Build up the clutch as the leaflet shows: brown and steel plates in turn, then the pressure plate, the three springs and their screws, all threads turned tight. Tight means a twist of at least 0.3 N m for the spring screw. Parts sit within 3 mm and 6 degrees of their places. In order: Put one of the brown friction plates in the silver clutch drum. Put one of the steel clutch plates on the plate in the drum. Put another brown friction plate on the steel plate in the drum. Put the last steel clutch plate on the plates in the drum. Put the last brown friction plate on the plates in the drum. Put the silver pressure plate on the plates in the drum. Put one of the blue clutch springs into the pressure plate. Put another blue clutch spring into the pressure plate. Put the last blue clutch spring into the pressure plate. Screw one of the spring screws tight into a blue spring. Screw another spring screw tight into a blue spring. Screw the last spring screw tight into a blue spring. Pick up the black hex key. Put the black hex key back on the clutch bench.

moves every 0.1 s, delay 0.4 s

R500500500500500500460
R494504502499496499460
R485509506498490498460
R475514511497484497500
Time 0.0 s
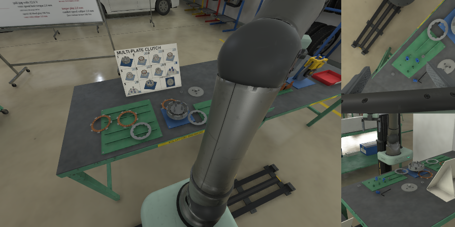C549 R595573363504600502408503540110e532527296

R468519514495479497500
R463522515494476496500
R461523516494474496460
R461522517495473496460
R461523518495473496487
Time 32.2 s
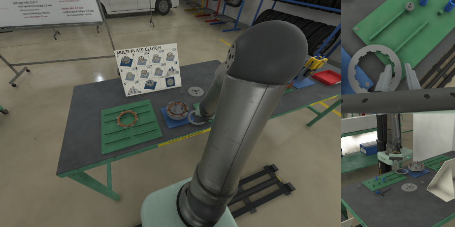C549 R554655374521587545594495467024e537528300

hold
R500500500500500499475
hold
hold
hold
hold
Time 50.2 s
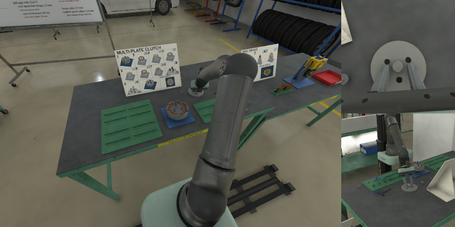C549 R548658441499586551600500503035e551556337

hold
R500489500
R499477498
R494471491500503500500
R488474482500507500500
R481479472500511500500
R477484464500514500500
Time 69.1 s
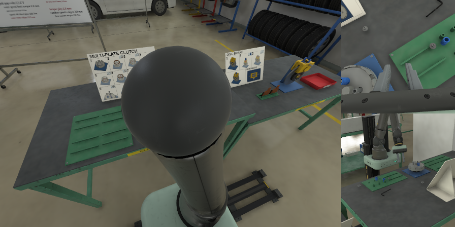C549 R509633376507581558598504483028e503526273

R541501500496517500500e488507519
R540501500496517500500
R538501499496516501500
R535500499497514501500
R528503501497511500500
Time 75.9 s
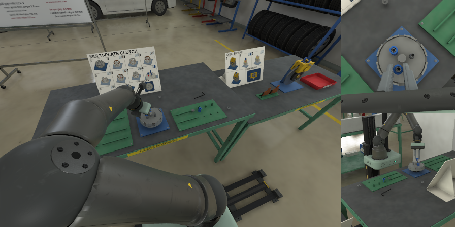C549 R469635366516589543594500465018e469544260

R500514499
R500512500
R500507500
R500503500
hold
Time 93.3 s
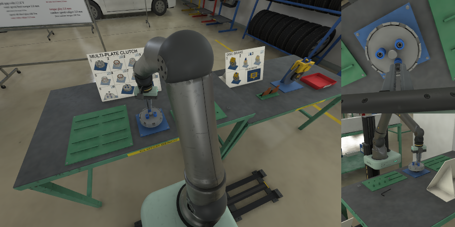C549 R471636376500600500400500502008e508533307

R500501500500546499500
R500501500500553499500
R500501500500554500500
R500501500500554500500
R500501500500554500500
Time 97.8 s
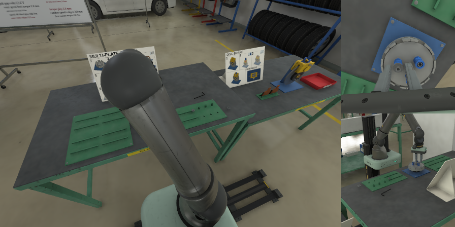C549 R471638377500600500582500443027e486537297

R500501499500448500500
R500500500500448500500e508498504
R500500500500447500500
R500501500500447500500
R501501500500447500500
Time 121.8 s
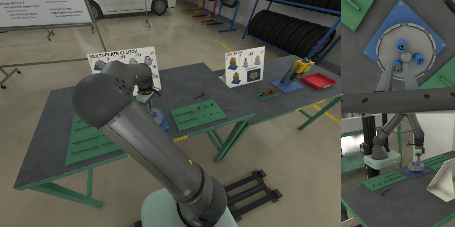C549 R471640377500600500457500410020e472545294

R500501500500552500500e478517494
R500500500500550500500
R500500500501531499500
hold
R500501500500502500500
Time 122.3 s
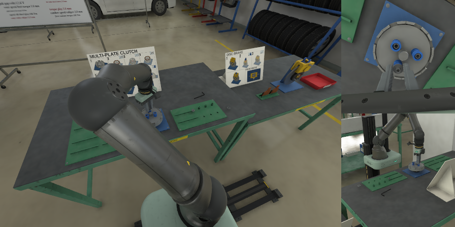C549 R471640377500600500429500429020e469548293

hold
R500501500500500500510
R500501500500500500507
hold
hold
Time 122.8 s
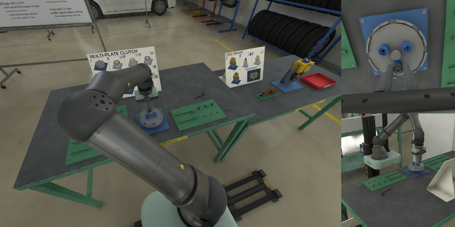C549 R471640377500600500405500470020e463552291

hold
hold
R500487500
R501475500500497500500
R506476501500486500500
R511484503500473500500
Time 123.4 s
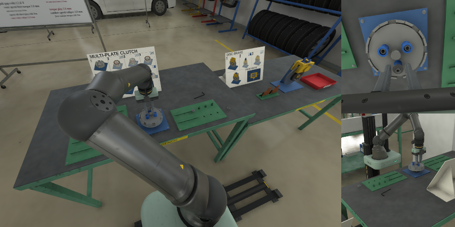C549 R471640377500600500405500470027e463553291

R516493504499462500500
R519500504499454500500
R520502504500451500500
R520502504500450500500e524487508
R520502505500450500500e522489509
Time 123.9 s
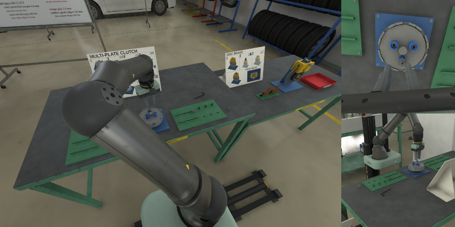C549 R475630377500600500417500444027e469547290

R520502505500450500500e523490509
R520502504500450500500
R520502504500451500500
R520502504500451500500
R520502504500450500500
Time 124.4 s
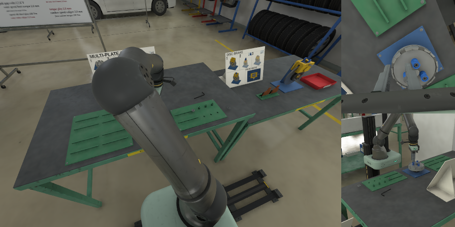C549 R486632380500600500497500400027e482539296

R520502505500450500500
R521502505500450500500
R523503505500450500500
R524503505499451500500e514499508
R528503506500451500500
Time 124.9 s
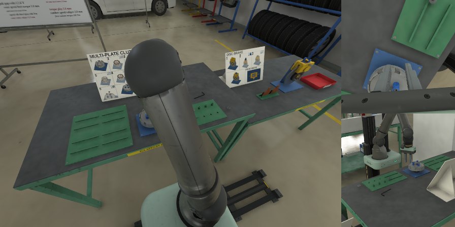C549 R497633382500600500580500440027e495534300

R530503507500450500500
R533503507500450500500
R533504507500450499500
R533503507500450500500
R533503507500451500500
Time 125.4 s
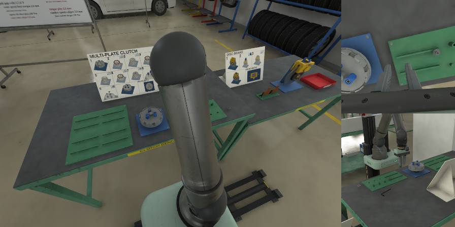C549 R511634386500600500595500530027e505533305

R531504507500455500500
R527504506500460500500
R519508504500470500500e508503508
R513513503501480500500
R506517502501490500500
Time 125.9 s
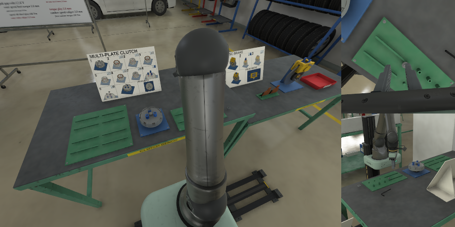C549 R529636390500600500532500595027e516533311

R502517500
R500511500
hold
hold
hold
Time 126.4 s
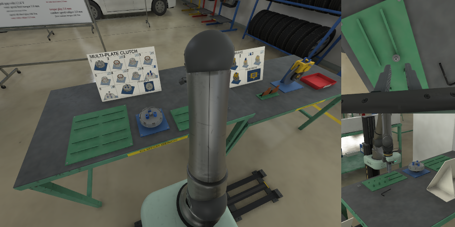C549 R537643391500600500491500600027e521536316

R500508498500500500492
R500515497
R500517497
R500515498
R500513499
R500511500
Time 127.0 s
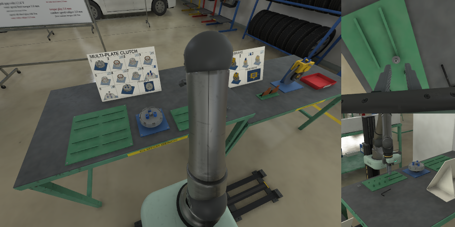C549 R537646391500600500491500600018e521537318

R500508500
R500505500
hold
hold
R500500500
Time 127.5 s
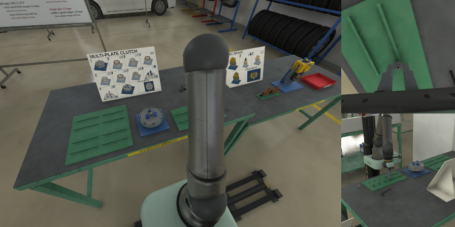C549 R537654390500600500491500600019e521539321

hold
R500500500500500500481
hold
hold
hold
hold
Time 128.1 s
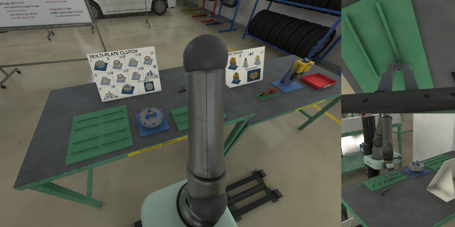C549 R537655390500600500491500600017e521539322

hold
R500488500
R498476499500499500500
R488472496500495500500
R476476492499490500500
R464482487499486499500
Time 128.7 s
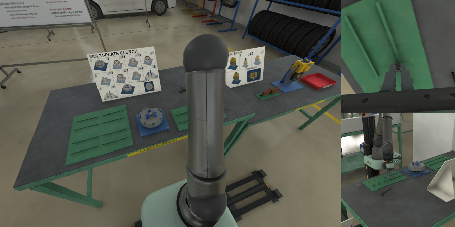C549 R537655390500600500491500600009e521539322

R458487484500483500500
R454488483500482500500
R454488484500482500500
R454488484500482500500e490494483
R454488484500482501500
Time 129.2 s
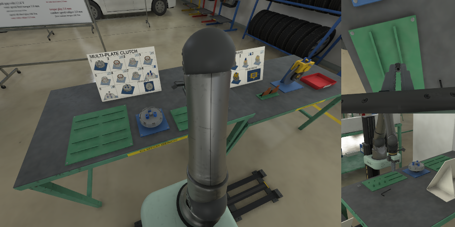C549 R525642386500600500474500597009e519534312

R454488483499482501500
R455488483499482500500
R455488484500482500500
R456489485500483500500
R460490487500485500500
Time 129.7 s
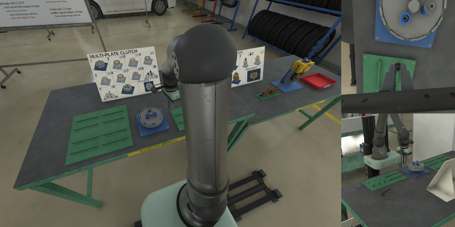C549 R499635376500600500443500582009e515529302

R464492487500486500500
R473498490500489501500
R483505494500493501500
R492512498
R498514499500499500500
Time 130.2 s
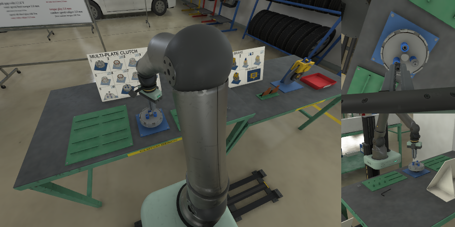C549 R476629368501600500420500560009e512528297

R500509500
R500503500
hold
hold
R500501500
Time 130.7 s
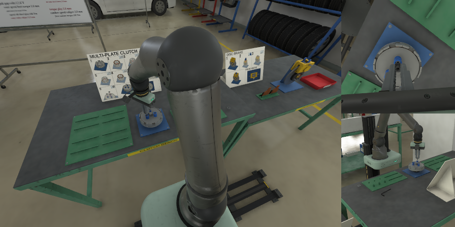C549 R469634365500600500415500552009e509529298

R500503500
R500505500
R500506500
R500507500
R500506500
R500503500
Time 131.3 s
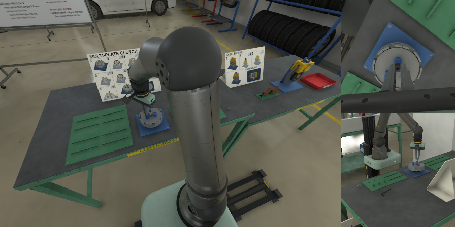C549 R469634366500600500415500552009e509529298

R500501500
hold
hold
R500501500500522500500
R500501500500544500500
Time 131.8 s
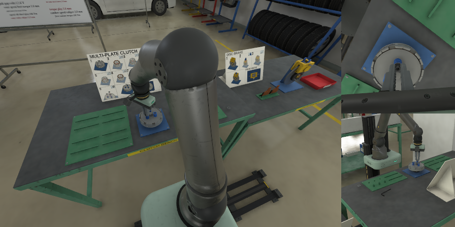C549 R469637366500600500415500552009e508530300

R500501500500552500500
R500501500500553500500e491501496
R500501500500553500500
R500501500499553500500
R500501500499553500500
R500501500500553500500
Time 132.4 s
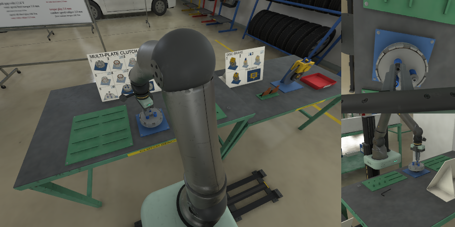C549 R469637366500600500452500588008e506530299

R500501500500553500500
R500501500500552500500
R500501499500552500500e489502494
R500501499500553500500
R500501499500553500500
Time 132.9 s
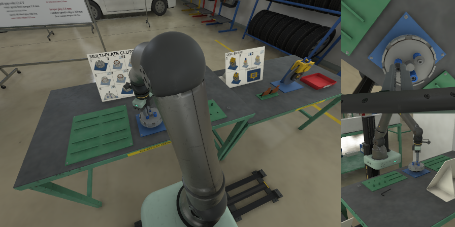C549 R469637366500600500548500588008e502531297

R500501499500552500500
R500501499500552500500
R500501499499552500500
R500501499499552500500
R500501499500552500500e486504494
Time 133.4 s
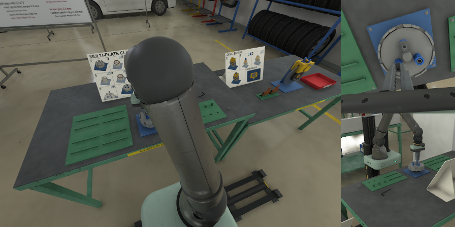C549 R469637366500600500600500507008e498531294

R500501499500552500500
R500501499500552500500
R500501500500552500500
R500501500500552500500
R500501500500552500500
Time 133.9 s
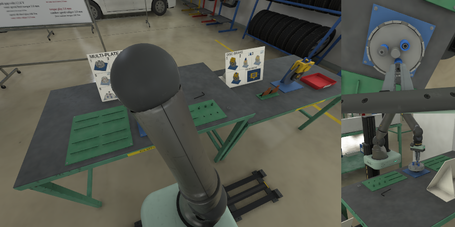C549 R469637366500600500560500420008e492533291

R500501500500548500500e481509492
R500501500500530500500
hold
hold
R500501500500500499500
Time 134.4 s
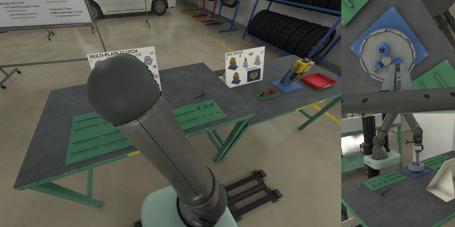C549 R469637366500600500465500406008e484535288

hold
hold
R500501500500496500519
R500501500500488500500
R500501500500471500500
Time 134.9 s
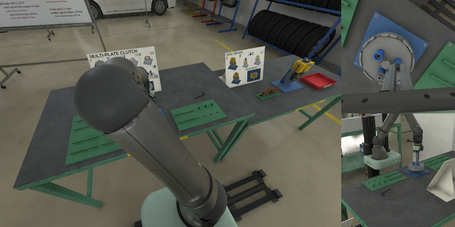C549 R469637366500600500441500419008e481537286

R500500500500454500500
R500500500500447500500
R500500500499446500500
R500501500499446500500
R500501500500446501500
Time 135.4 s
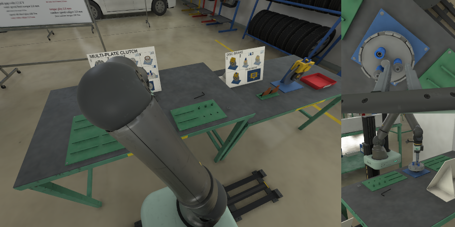C549 R469638365500600500461500408027e483536287

R500500500500446501500
R500500500500446500500
R500501500500446500500
R500500500500446500500
R500500500500446500500e506499504
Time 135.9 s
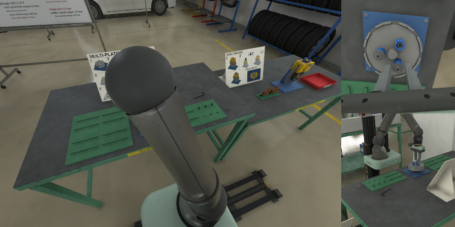C549 R469638365500600500559500419027e492533291

R500501500500446500500
R500501500500446500500
R500500500500446500500
R500500500500446500500
R500501500500446500500
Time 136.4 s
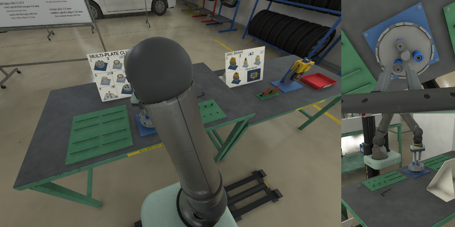C549 R469638365500600500600500510027e498531294

R500501500500446500500
R500501500500446500500
R500500500500446500500
R500500500500446500500
R500500500500446500500
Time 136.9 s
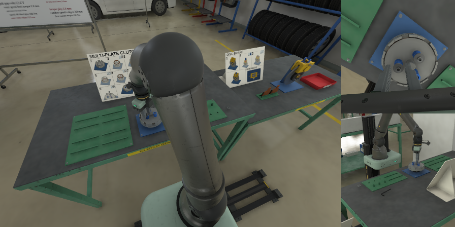C549 R469639365500600500542500591027e502531297

R500501500500446500500e503500503
R500501500500446500500
R500501500500450500500
R501500501500469500500
R500500500500489500500
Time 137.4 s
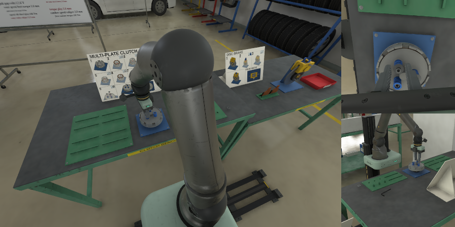C549 R469639365500600500443500582027e507530300

hold
hold
R500500500500508500473
R500500500500518500500
R500500500500533500500
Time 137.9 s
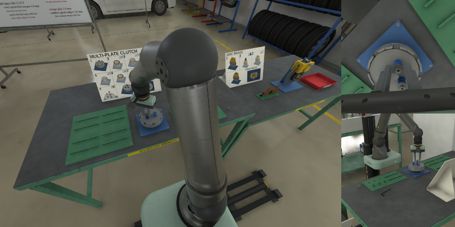C549 R469639365500600500404500527027e508531301

R500500500500547500500
R500500500500552500500
R500500500500553500500
R500500500500553500500
R500500500500553500500
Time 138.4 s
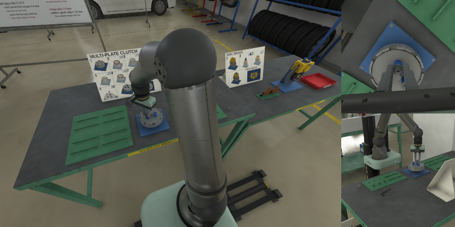C549 R469639365500600500415500553020e507531301

R500500500500553499500e490501494
R501500500500553499500
R500500499500553500500
R500500499500553500500
R500500499500553500500
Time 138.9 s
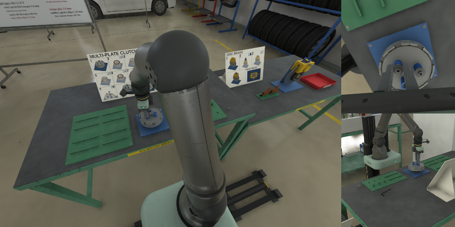C549 R469639366500600500500500600020e504531299

R500500499500553500500
R500500499500553499500e489502494
R500500499500553500500
R500500499500553500500
R500500499500554500500
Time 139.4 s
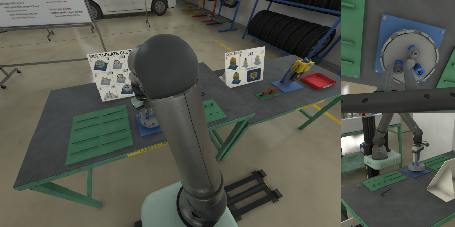C549 R469639366500600500585500552020e500531296

R500500499500553500500
R500500499499553500500e485504494
R500500499499553500500
R500500499500553500500
R500500499500553500500
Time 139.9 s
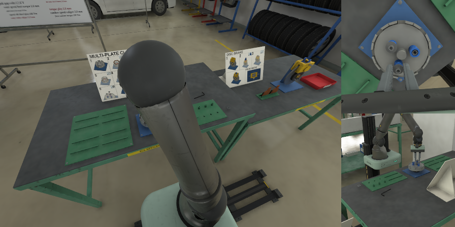C549 R469639366500600500589500454020e494532293

R500500499500553500500
R500500500500553499500
R500500500500553499500e479510491
R500500500500553500500
R500500500500549500500
